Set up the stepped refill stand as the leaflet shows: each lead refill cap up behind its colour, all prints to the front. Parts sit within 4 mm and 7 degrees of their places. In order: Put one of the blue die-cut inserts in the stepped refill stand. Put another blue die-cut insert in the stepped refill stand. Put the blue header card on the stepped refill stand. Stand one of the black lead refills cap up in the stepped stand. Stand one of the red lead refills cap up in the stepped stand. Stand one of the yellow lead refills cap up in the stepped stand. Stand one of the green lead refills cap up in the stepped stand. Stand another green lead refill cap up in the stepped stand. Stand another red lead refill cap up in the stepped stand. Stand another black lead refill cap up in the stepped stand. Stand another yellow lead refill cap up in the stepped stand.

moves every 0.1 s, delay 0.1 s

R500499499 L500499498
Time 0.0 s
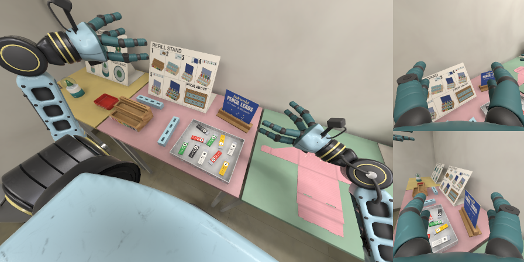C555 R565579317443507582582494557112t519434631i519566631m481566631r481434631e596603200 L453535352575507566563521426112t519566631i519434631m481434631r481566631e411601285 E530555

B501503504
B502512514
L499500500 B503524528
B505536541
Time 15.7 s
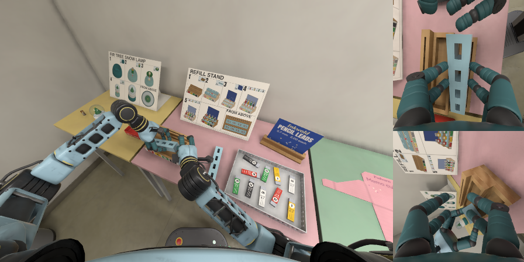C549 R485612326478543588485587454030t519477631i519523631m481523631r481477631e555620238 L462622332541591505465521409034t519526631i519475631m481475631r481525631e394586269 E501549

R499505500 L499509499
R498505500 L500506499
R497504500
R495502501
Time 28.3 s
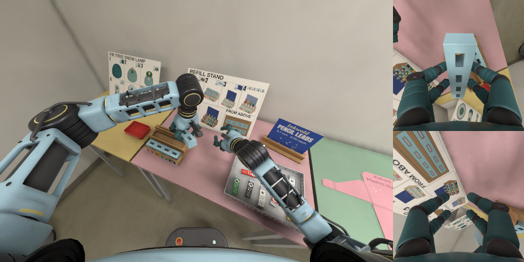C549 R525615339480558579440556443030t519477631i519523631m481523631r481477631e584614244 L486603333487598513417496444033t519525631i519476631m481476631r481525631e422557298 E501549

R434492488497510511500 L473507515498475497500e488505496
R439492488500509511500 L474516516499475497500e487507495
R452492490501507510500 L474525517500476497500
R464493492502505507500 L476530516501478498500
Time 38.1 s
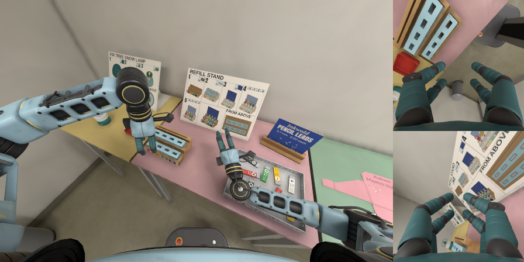C549 R529608335483482597538590523016t519484631i519516631m481516631r481484631e603600250 L456595313488599498527501404045t519530631i519469631m481469631r481531631e394551283 E501549

R546507509510490478500
R549508507508490477500
R553507504507492477500
R556506502507493476500
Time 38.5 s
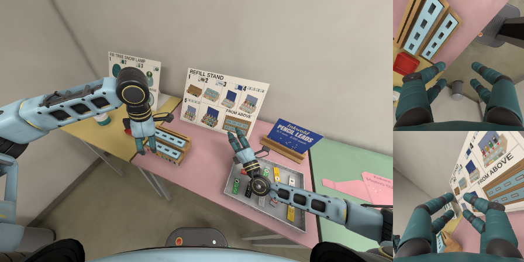C549 R543610338468478592554575537016t519484631i519516631m481516631r481484631e614588248 L456595313488599498527501404045t519530631i519469631m481469631r481531631e394551283 E501549

R558503498507494476500
R558501495508494476500
R557500490508494476500
R556499486509495476500
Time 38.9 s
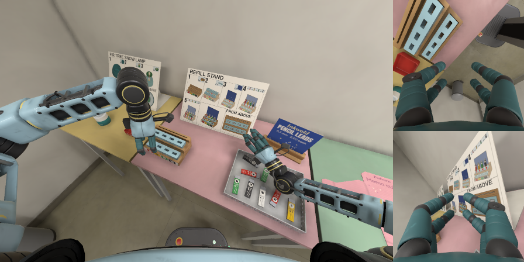C549 R561612338456481588569555547016t519484631i519516631m481516631r481484631e621575244 L456595313488599498527501404045t519530631i519469631m481469631r481531631e394551283 E501549

R555500481511494477500
R554502477512493478500
R555508472511491480500
R557514469510490482500
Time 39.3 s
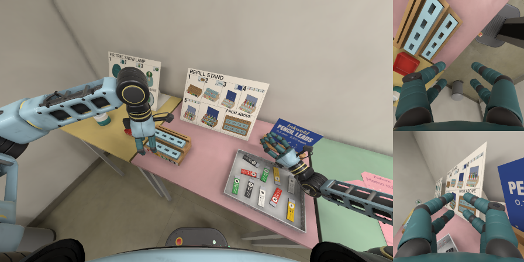C549 R578612332445484582576531557016t519484631i519516631m481516631r481484631e625565239 L456595313488599498527501404045t519530631i519469631m481469631r481531631e394551283 E501549

R558521468507490484500
R560527470504490486500
R561530475500490486500
R563529479496490486500
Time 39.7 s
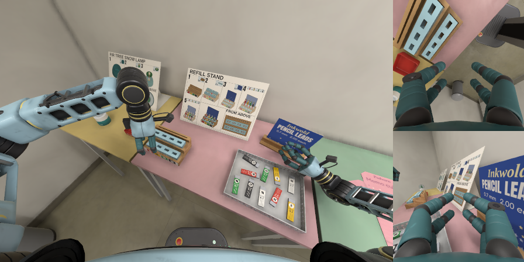C549 R597619323434489574573513567016t519484631i519516631m481516631r481484631e625563237 L456595314488599498527501404045t519530631i519469631m481469631r481531631e394551283 E501549

R565523487493491484500
R566514493492491483500
R564502501492492481500 L499500499
R558492506492493481500
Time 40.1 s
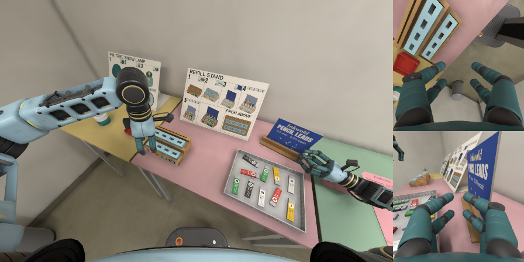C549 R618627319426506567567505574016t519484631i519516631m481516631r481484631e624568240 L456595314488599498527501404045t519530631i519469631m481469631r481531631e394551283 E501549

R545486508493495483500
R532485508495496487500
R518488506
hold
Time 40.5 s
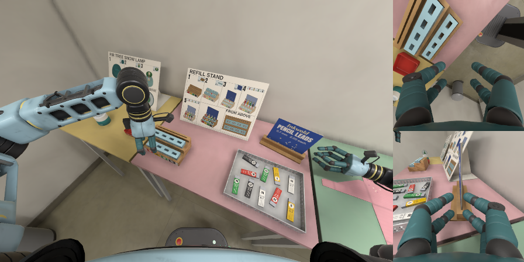C549 R633624320424524561562499578016t519484631i519516631m481516631r481484631e622570247 L456595314488599498527501404045t519530631i519469631m481469631r481531631e394551283 E501549

hold
hold
hold
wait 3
R497498499
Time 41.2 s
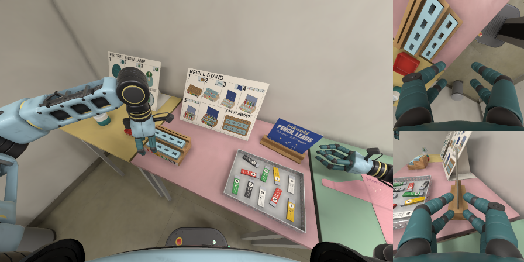C549 R634623321424525560562498578016t519484631i519516631m481516631r481484631e621570250 L456595313488599498527501404045t519530631i519469631m481469631r481531631e394551283 E501549

R496498499
hold
hold
hold
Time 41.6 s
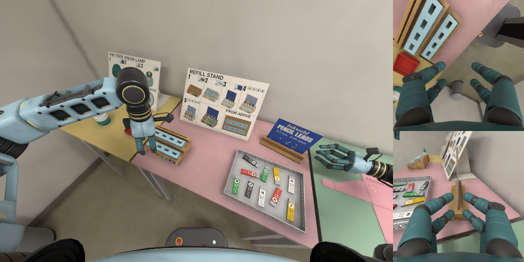C549 R633623321424525560562498578016t519484631i519516631m481516631r481484631e622569249 L456595313488599498527501404045t519530631i519469631m481469631r481531631e394551283 E501549

hold
R495499502500499499500
R491500505
R486502509
R483504512500499499500
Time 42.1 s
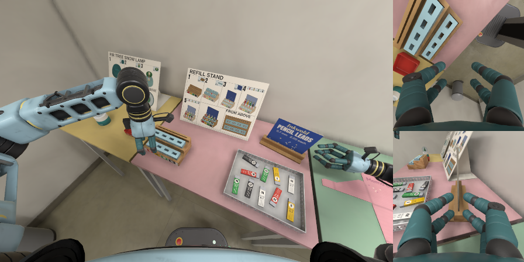C549 R632623323424526560561498579016t519484631i519516631m481516631r481484631e622569249 L456595313488599498527501404045t519530631i519469631m481469631r481531631e394551283 E501549

R480505513
R480505514
R481505512
R484504511
